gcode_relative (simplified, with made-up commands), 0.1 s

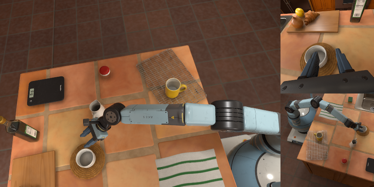R 273 1013 128, -23 77 -60, 96 29 0, 45. Camera -14 737 1090, 45 -2 -89, -16 -99 -6

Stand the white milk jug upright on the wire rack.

G91 G1 X18.2 Y-10.5 Z6.7 A0.0 B0.2 C1.6 S84.8
